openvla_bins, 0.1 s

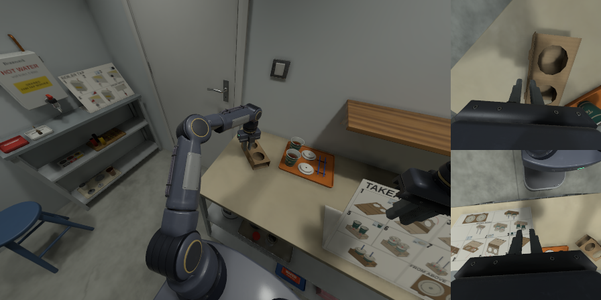R 394 150 340, 0 71 70, -87 -35 35, 14. L 120 -10 835, 0 71 70, 96 -20 20, 16. Base. Camera 663, 0 -71 -70

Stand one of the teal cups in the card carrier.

128 128 128 128 128 128 33 122 126 114 128 122 123 38 128 128 128
